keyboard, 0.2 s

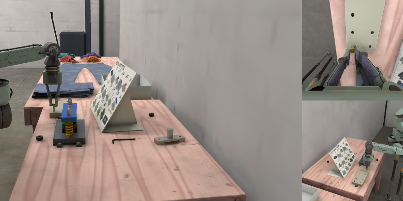R -443 422 1530, 0 100 0, 98 0 21, 13. Base. Camera 497, 1 25 97, 100 -4 0

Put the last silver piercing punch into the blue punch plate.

> x5
